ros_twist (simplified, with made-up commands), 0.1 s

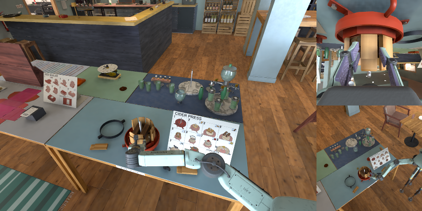R 538 731 132, 78 24 -57, -30 96 0, 46. Base. Camera -54 393 952, 74 25 -62, 29 -95 -4

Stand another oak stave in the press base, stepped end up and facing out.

twist: {linear: {x: 0.021, y: -0.175, z: 0.128}, angular: {x: 0.01, y: 0.24, z: -0.08}}
gripper: {position: 0.046}
cmd_vel: {linear: {x: 0.000, y: 0.000}, angular: {z: 0.00}}
